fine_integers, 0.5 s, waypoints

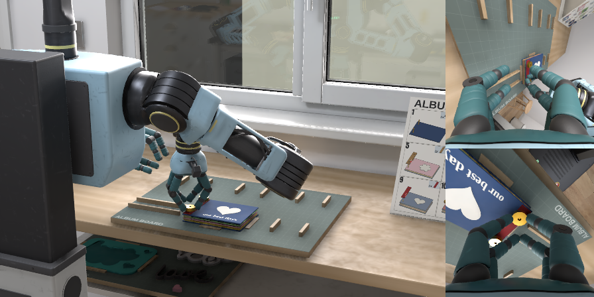R 341 -123 856, 6 5 -100, -65 76 0, 18, tips 18 -17 131, 19 17 131, -19 7 127, -19 -7 127. L 427 12 916, 3 -78 -62, -3 -62 78, 31, tips 19 23 131, 19 -24 131, -19 -24 131, -19 24 131. Base. Camera -1130 -885 1513, 87 40 -30, 41 -91 -1
34112,-12314,85587,-10650,28777,483,1850,1832,-1745,13078,1857,1724,13086,-1857,725,12698,-1857,-738,12696,42745,1217,91614,22420,-171,548,3105,1861,2340,13116,1857,-2385,13136,-1857,-2367,13102,-1857,2401,13114,0,0,0

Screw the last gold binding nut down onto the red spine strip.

34631,-13587,85613,893,30578,-50,340,1839,-912,12782,1857,353,12582,-1857,613,12650,-1857,-658,12655,42734,1236,91613,22412,-172,549,3127,1862,2403,13148,1857,-2429,13166,-1857,-2444,13129,-1857,2416,13141,6,-5,1
